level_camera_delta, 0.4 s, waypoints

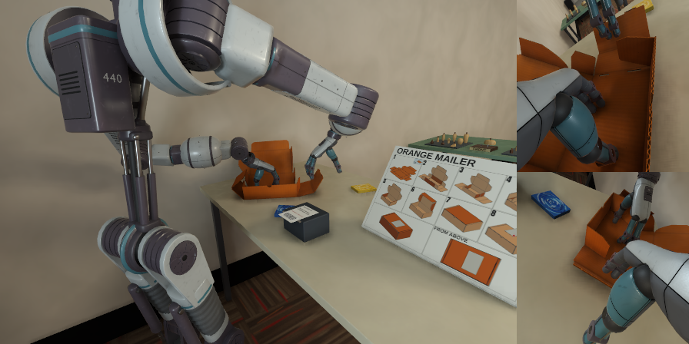R 286 397 1200, 16 99 0, -99 16 7, 112, tips 21 -8 153, 30 124 154, 6 124 154. L 2 459 1211, 0 100 1, -85 1 -53, 77, tips 21 -9 153, 30 -107 154, 6 -105 154. Base. Camera 481, -3 29 96, 100 9 0

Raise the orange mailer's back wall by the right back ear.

R464472507500500514481t500511500i500489500m500489500 L497518500500500501485t501497500i500501500m500500501 B500500500
